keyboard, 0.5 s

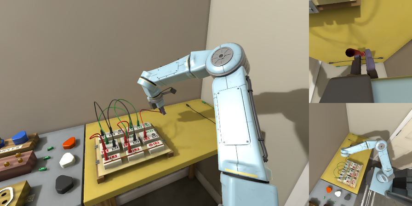R 32 348 657, 33 92 20, -51 0 86, 10. Camera 426, -2 41 91, 100 4 0

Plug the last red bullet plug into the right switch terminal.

> d5 r48 s69 k9 e6 j18 x10
